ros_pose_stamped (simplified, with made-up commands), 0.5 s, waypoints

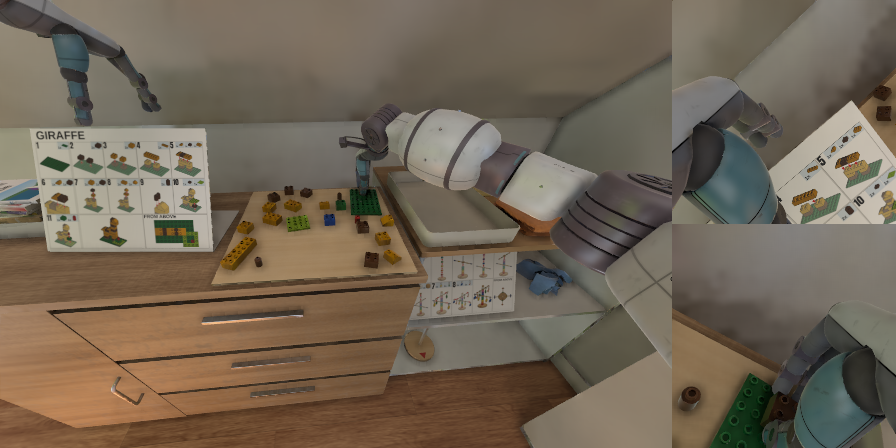R 971 69 892, 0 0 -100, 98 21 0, 25, tips 22 34 153, 30 80 154, 5 80 154. L 668 548 1168, 0 0 -100, -100 0 0, 119, tips 21 14 152, 30 -130 154, 6 -130 154. Base. Camera 262 18 1249, 79 16 -59, 20 -98 0
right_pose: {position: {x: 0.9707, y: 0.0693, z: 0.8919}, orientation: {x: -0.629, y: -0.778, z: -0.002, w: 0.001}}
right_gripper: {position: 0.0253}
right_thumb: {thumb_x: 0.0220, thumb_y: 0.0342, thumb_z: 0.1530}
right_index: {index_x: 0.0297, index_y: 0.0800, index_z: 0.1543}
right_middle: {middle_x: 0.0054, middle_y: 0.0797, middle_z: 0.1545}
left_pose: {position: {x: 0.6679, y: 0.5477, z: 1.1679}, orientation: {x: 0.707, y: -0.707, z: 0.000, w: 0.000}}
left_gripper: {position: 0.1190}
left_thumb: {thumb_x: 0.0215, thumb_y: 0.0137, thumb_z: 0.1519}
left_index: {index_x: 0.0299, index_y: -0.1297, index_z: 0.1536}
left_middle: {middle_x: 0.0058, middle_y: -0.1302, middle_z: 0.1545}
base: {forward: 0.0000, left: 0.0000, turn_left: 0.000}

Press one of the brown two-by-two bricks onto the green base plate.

right_pose: {position: {x: 0.9725, y: 0.0709, z: 0.8906}, orientation: {x: -0.629, y: -0.778, z: -0.002, w: 0.002}}
right_gripper: {position: 0.0102}
right_thumb: {thumb_x: 0.0246, thumb_y: 0.0636, thumb_z: 0.1435}
right_index: {index_x: 0.0293, index_y: 0.0601, index_z: 0.1474}
right_middle: {middle_x: 0.0060, middle_y: 0.0681, middle_z: 0.1498}
left_pose: {position: {x: 0.6680, y: 0.5477, z: 1.1678}, orientation: {x: 0.707, y: -0.707, z: 0.000, w: 0.000}}
base: {forward: 0.0001, left: 0.0001, turn_left: 0.000}
